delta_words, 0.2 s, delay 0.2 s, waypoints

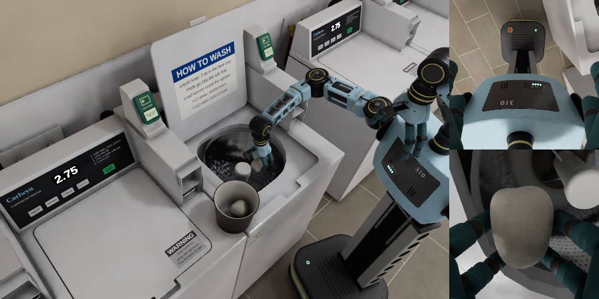R 235 1193 937, 15 99 -1, -63 10 77, 45, tips 18 -31 131, 19 31 131, -19 20 129, -19 -18 129. L 490 660 624, 0 100 0, -36 0 93, 112, tips 19 66 131, 19 -66 131, -19 -66 131, -19 66 131. Camera 2127, 5 77 64, 100 -7 0

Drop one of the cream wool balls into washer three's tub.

R right 1 down 85 away 2 tipaway 0 close 15t500508498i500486497m500499499r500502499 L near 1 tipaway 0
